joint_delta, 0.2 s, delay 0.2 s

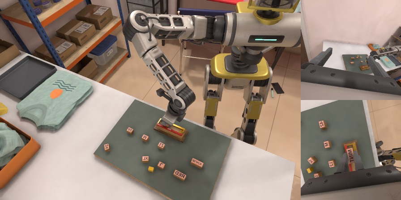R joints -50 126 27 120 -89 75 165, 340 -354 97, -13 -33 -94, -93 37 0, 19. L joints 57 36 -5 141 -106 87 35, 373 109 440, 66 -71 -24, -71 -70 13, 110. Torso joints 398. Base. Camera 801 -290 831, -60 -16 -78, -15 99 -8

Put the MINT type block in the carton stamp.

R500495495502493497498481 B500500500
